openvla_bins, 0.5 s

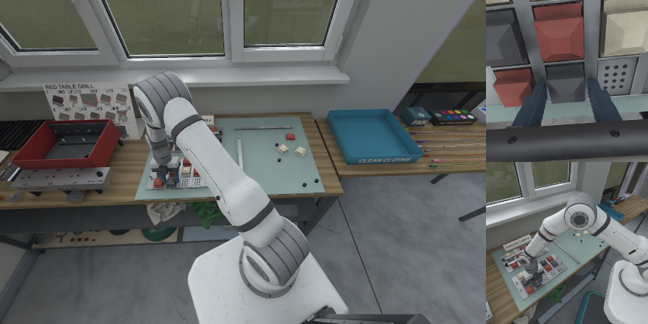R -330 83 895, 1 76 64, 100 -3 3, 47. Base. Head -27 52. Camera 793, 0 -62 -79

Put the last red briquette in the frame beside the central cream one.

151 103 114 130 141 138 109 128 128 128 128 128
